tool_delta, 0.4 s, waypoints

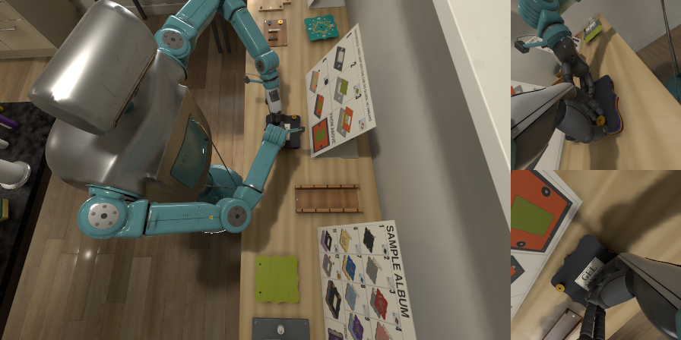R 55 837 467, 14 39 91, -6 92 -39, 5, tips 16 37 125, 21 57 125, 4 56 125. L 21 855 527, 0 100 1, -34 -1 94, 21, tips 15 -28 125, 24 -64 126, 7 -64 125. Base. Camera 1718, -6 95 32, 100 6 0

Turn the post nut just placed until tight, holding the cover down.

R500512504503500500508t500500500i500500500m499516503 L500500501500500445479t500494500i500506500m500504501
